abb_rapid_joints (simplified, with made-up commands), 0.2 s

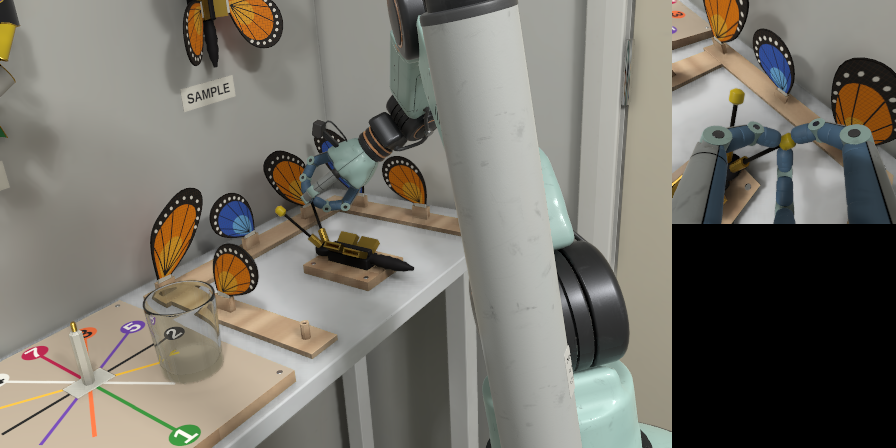R joints 56 35 90 74 61 -16, 479 -390 1015, 75 26 -60, 18 -96 -19, 13, tips 0 -12 131, 16 8 133, -11 8 131. Torso joints 253. Base. Camera -161 582 1445, 48 -79 -38, -87 -48 -9
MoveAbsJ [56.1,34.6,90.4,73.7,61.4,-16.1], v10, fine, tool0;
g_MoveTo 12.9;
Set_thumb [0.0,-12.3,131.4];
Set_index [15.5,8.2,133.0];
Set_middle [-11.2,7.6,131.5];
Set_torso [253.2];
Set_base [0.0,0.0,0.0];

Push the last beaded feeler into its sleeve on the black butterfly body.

MoveAbsJ [56.2,34.7,90.3,73.5,61.5,-15.9], v20, fine, tool0;
g_MoveTo 0.0;
Set_thumb [0.0,-11.1,131.3];
Set_index [12.9,7.3,132.3];
Set_middle [-8.8,6.6,130.3];
